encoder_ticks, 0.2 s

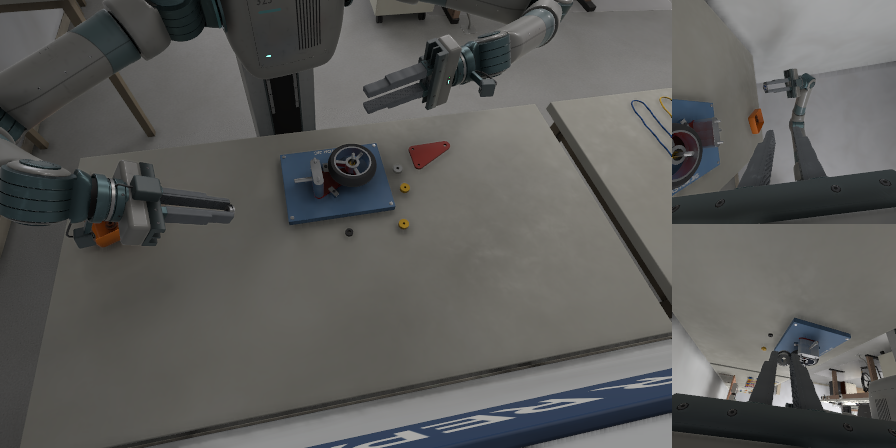R joints 72 69 -58 106 127 -77 -54, 532 -275 962, 0 76 -66, -100 0 0, 20. L joints 72 62 -68 131 143 -28 36, 451 52 1048, 0 -99 -10, 0 -10 99, 29. Torso joints 561. Base. Camera 896 -216 1508, -42 20 -88, 38 92 2
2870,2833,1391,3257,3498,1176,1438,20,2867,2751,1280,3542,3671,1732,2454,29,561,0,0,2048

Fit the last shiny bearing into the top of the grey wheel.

2817,2826,1421,3339,3573,1321,1451,0,2804,2717,1330,3543,3698,1770,2412,29,561,0,0,2048
